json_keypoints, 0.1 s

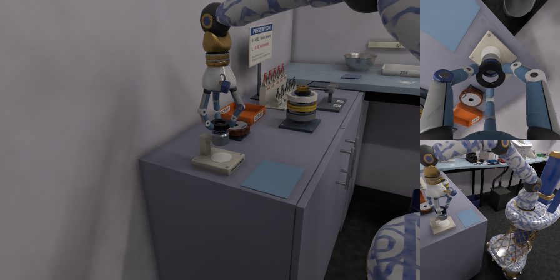R 621 -142 129, -1 1 -100, 98 18 -1, 48, tips 0 -31 146, 29 16 146, -29 17 146. Base. Camera 247 488 410, 50 -76 -42, -85 -53 -5
{"arm": {"points": [622.2, -142.6, 248.6, 587.7, -148.0, 128.8, 655.0, -135.9, 128.4], "thumb": [0.0, -30.9, 146.1], "index": [28.6, 16.0, 146.1], "middle": [-28.5, 16.7, 146.1]}, "base": [0.0, 0.0, 0.000]}

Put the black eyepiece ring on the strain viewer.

{"arm": {"points": [619.2, -138.6, 235.9, 591.8, -142.4, 116.1, 644.8, -132.9, 115.7], "thumb": [0.0, -15.5, 140.8], "index": [7.4, 4.8, 137.8], "middle": [-7.8, 6.3, 138.1]}, "base": [-0.1, -0.1, 0.000]}
